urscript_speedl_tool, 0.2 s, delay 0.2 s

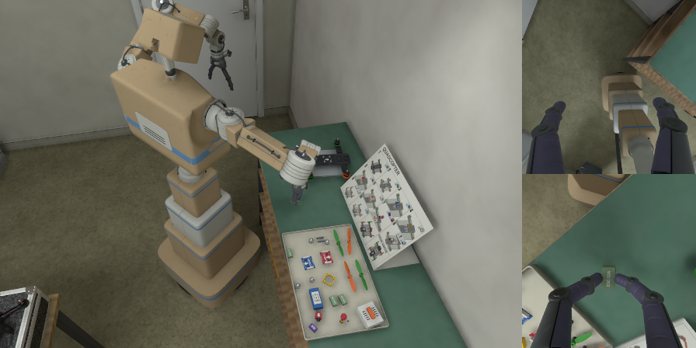R 141 1229 924, 0 100 0, 46 0 89, 15, tips 0 -17 146, 0 15 146. L -214 1014 1495, 0 100 0, 77 0 -64, 126, tips 0 75 146, 0 -74 147. Base. Camera 1293, -1 75 66, 100 1 0

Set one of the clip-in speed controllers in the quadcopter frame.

speedl(in_tool([0.001, 0.197, -0.015, -0.05, -0.01, -1.29]), a=5) # right
rq_move(254) # right
set_thumb([0.000, 0.000, 0.000]) # right
set_index([0.000, 0.000, 0.000]) # right
speedl(in_tool([0.002, -0.001, 0.000, 0.00, 0.00, 0.00]), a=5) # left
rq_move(0) # left
set_thumb([0.000, 0.000, 0.000]) # left
set_index([0.000, 0.000, 0.000]) # left
set_base([0.000, 0.000, 0.00])
